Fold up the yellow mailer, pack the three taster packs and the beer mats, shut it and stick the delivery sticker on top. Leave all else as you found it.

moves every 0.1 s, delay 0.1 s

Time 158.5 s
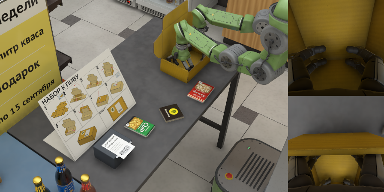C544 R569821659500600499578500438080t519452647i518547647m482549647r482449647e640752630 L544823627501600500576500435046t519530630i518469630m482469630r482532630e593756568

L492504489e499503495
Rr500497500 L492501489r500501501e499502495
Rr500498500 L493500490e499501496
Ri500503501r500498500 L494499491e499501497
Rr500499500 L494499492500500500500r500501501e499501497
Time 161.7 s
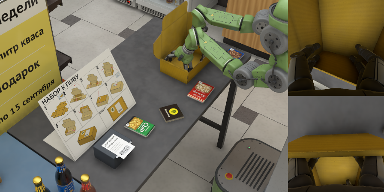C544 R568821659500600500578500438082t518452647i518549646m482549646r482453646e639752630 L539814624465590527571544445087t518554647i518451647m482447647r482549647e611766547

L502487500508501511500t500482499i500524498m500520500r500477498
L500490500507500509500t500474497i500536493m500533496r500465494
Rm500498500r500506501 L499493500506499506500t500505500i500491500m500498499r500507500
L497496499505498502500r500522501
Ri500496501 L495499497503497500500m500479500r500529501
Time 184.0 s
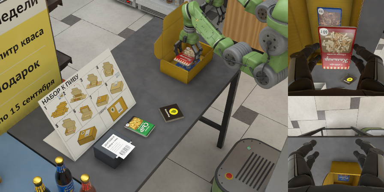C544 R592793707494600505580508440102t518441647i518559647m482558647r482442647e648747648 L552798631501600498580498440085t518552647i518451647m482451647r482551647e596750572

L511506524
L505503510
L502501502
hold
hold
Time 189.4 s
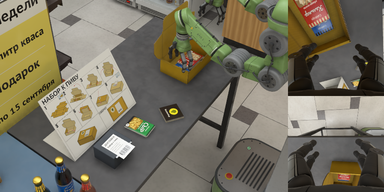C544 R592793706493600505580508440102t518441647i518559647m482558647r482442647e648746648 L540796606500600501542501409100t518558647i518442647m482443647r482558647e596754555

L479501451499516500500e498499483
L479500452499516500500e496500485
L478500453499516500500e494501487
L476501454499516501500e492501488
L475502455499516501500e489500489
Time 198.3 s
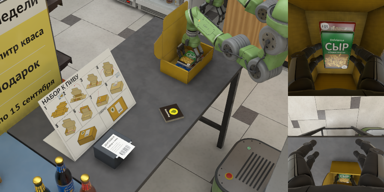C544 R592793706493600505580509440102t518441647i518559647m482558647r482442647e649747648 L558815644500600500579500439075t518548647i518457646m482456646r482547646e597749577

Lt500501500i500499501m500499501r500501500
Lt500502500i500499501m500499501r500502500
Lt500502500i500498500m500498500r500502500
Lt500505500i500493500m500494500r500505500
Lt500510500i500488500m500488500r500510500
Lt500510500i500487500m500487500r500510500
hold
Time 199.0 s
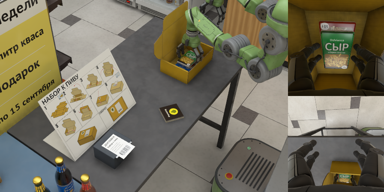C544 R592793707493600505580509440102t518441647i518559647m482558647r482442647e649747648 L558815644500600500579500439096t518557647i518445647m482446647r482557646e597749577

Lt500502500
hold
Lm500499500
hold
L500498499
L500497499
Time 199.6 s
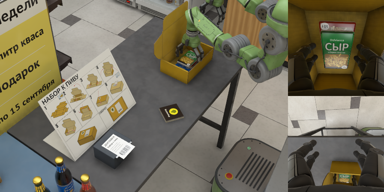C544 R592793706493600505580509440102t518441647i518559647m482558647r482442647e649747648 L558815644500600500579500439106t518561647i518440647m482439647r482561646e597749577

L500493498
L501482498
L502472498
L503467497
L501468494
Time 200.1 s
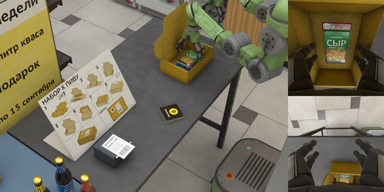C544 R592793707493600505580509440102t518441647i518559647m482558647r482442647e649747648 L559804643500600500579500439106t518561647i518440647m482439647r482561646e598744576

L492477480500503500500
L482487464500507500500
L478492456499509499500
L478494453499509499500
Re499499501 L481496452499508500500e500511476
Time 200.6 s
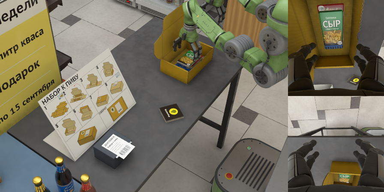C544 R592793706493600505580509440102t518441647i518559647m482558647r482442647e649747648 L550797626500600500572500430106t518561647i518440647m482439647r482561646e598743565

L485497452499508500500
L488498451499509500500
L489498451499509500500
L490500450499508500500
L490500450499508500500
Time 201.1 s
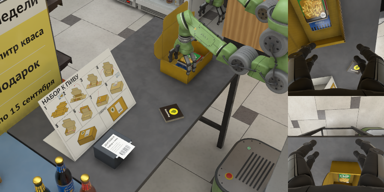C544 R592793706493600505580509440102t518441647i518559647m482558647r482442647e649747648 L543796600500600501560501420106t518561647i518440647m482439647r482561646e601748551

L490501450499509500500
L488502451499509500500
L483503453499508500500
L479504455499508500500
L479506455499509500500
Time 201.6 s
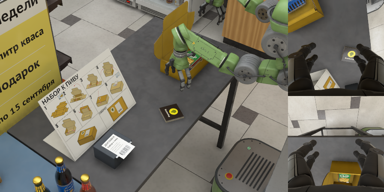C544 R592793706493600505580509440102t518441647i518559647m482558647r482442647e649747648 L534797575500600501546501411106t518561647i518440647m482439647r482561646e603751543

L482508454499508500500
L490506461499507500500
L498505469499505501500
L502505474499504501500
L503503477500503500500
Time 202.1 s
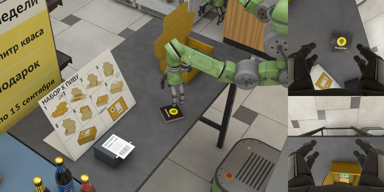C544 R592793706493600505580509440102t518441647i518559647m482558647r482442647e649747648 L529800556500600500536500407106t518561647i518440647m482439647r482561646e603755538

L502502485500502500500
hold
L500500498
hold
hold
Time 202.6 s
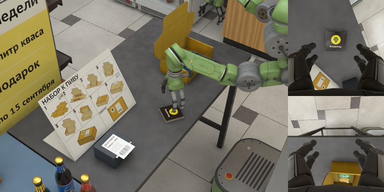C544 R592793706493600505580509440102t518441647i518559647m482558647r482442647e649747648 L530801552500600500534500406106t518561647i518440647m482439647r482561646e604755537

hold
L502523500500501500500t500494500i500504500m500505500r500494500
L502545500
L501546499i500504500m500505500r500494500
L501536499i500505500m500505500r500494500
L501523500t500499500i500505500m500505500r500494500
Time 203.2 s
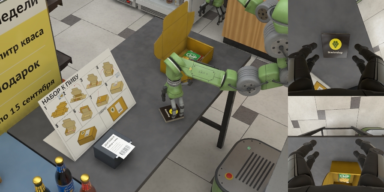C544 R592793706493600505580509440102t518441647i518559647m482558647r482442647e649747648 L530817552501600500533500406096t518555647i518444647m482444647r482555646e605763537

L501512500t500498500i500505500m500505500r500494500
L501504500t500497500i500505500m500505500r500494500
Lt500496500i500500499m500501500r500499500
L501501499t500496500i500499500m500499500
Lt500496500
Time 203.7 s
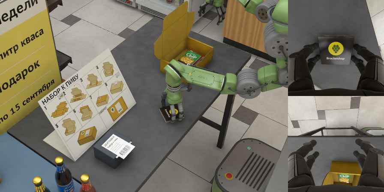C544 R592793706493600505580509440102t518441647i518559647m482558647r482442647e649747648 L530822552500600500533500406089t518552647i518447646m482448646r482551646e606765537

L501500500t500499501i500507501m500506501r500494501
Lt500494500i500516500m500516500r500485500
Lt500487500i500523499m500524499r500478499
Lt500485500i500523499m500524499r500475499
Lt500485499i500522499
Li500521499m500522499
Lr500476498
Li500522499
L501500499
